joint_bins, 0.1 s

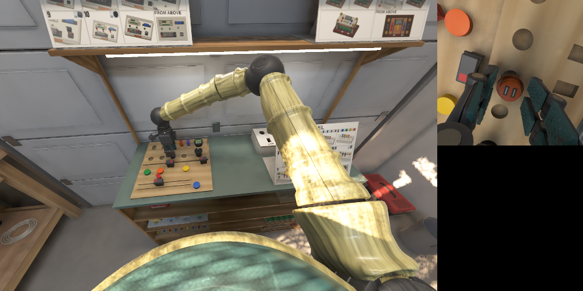R joints 109 5 56 86 -66 -61 -18, 754 154 912, 0 1 -100, 100 -6 0, 43. Torso joints 667. Base. Head -10 44. Camera 131 -14 1519, 71 -12 -69, -17 -98 0

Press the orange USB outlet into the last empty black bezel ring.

128 128 128 128 128 128 128 97 128 128 128 128 128 128
